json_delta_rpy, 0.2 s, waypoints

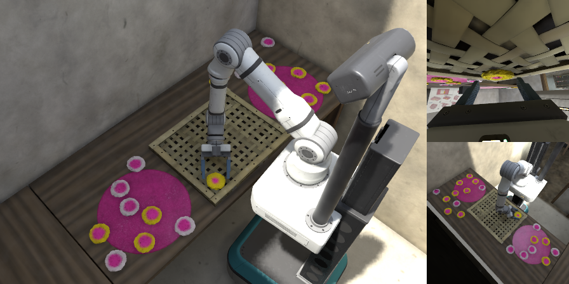R 333 172 49, -51 64 -57, -76 -64 -4, 83. Base. Camera -155 822 1360, 36 -47 -80, -79 -62 1

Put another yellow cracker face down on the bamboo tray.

{"arm": {"position": {"x": 2.6, "y": 8.2, "z": 17.5}, "rotation": {"roll": -3.0, "pitch": -7.6, "yaw": 4.1}}, "base": {"forward": 0.1, "left": 0.0, "turn_left": 0.0}}
